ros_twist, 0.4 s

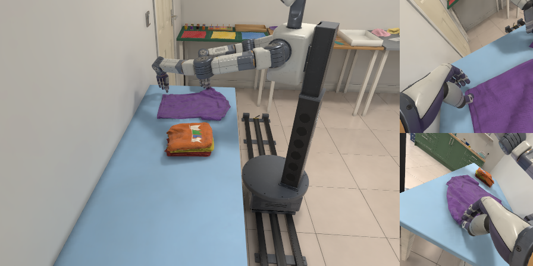R 534 17 29, -21 16 -96, -49 84 24, 0, tips 15 43 122, 20 57 125, 4 54 124, -12 52 121, -27 53 109. L 717 229 50, -8 -2 -100, -59 81 3, 28, tips 15 -26 124, 21 -68 125, 4 -70 125, -12 -70 122, -28 -72 109. Base. Camera -302 1575 816, 42 -72 -55, -86 -50 1

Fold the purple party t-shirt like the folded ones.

right_twist: {linear: {x: 0.000, y: 0.000, z: 0.000}, angular: {x: 0.00, y: 0.00, z: 0.00}}
right_gripper: {position: 0.000}
right_thumb: {thumb_x: 0.000, thumb_y: 0.000, thumb_z: 0.000}
right_index: {index_x: 0.000, index_y: 0.000, index_z: 0.000}
right_middle: {middle_x: 0.000, middle_y: 0.000, middle_z: 0.000}
right_ring: {ring_x: 0.000, ring_y: 0.000, ring_z: 0.000}
right_little: {little_x: 0.000, little_y: 0.000, little_z: 0.000}
left_twist: {linear: {x: 0.016, y: -0.006, z: -0.054}, angular: {x: 0.00, y: 0.00, z: -0.06}}
left_gripper: {position: 0.029}
left_thumb: {thumb_x: 0.000, thumb_y: 0.011, thumb_z: -0.001}
left_index: {index_x: 0.000, index_y: -0.007, index_z: -0.001}
left_middle: {middle_x: 0.000, middle_y: 0.002, middle_z: -0.001}
left_ring: {ring_x: 0.000, ring_y: 0.000, ring_z: 0.000}
left_little: {little_x: 0.000, little_y: 0.000, little_z: 0.000}
cmd_vel: {linear: {x: 0.000, y: 0.000}, angular: {z: 0.000}}
